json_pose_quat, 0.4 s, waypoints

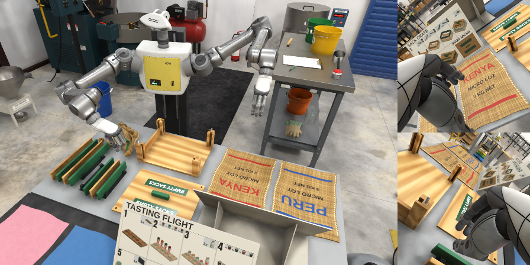R 711 -90 150, 1 10 -99, 20 97 10, 14, tips 16 35 134, 25 66 135, 7 66 135, -11 67 132. L 481 526 274, 0 0 -100, -99 16 0, 104, tips 9 10 133, 25 -112 135, 6 -113 135, -11 -113 131. Base. Camera 1584 356 918, -80 -7 -60, -11 99 2
{"right": {"position": [0.711, -0.090, 0.150], "rotation": [0.002, 0.100, 0.994, 0.052], "gripper": 0.014, "thumb": [0.016, 0.035, 0.134], "index": [0.025, 0.066, 0.135], "middle": [0.007, 0.066, 0.135], "ring": [-0.011, 0.067, 0.132]}, "left": {"position": [0.481, 0.526, 0.274], "rotation": [0.001, 0.646, -0.763, 0.002], "gripper": 0.104, "thumb": [0.009, 0.010, 0.133], "index": [0.025, -0.112, 0.135], "middle": [0.006, -0.113, 0.135], "ring": [-0.011, -0.113, 0.131]}, "base": [0.000, 0.000, 0.000]}

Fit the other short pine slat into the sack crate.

{"right": {"position": [0.796, -0.130, 0.091], "rotation": [0.001, 0.107, 0.993, 0.053], "thumb": [0.016, 0.036, 0.134], "index": [0.025, 0.065, 0.135], "ring": [-0.011, 0.066, 0.132]}, "left": {"position": [0.481, 0.526, 0.273], "rotation": [0.002, 0.646, -0.763, 0.003]}}
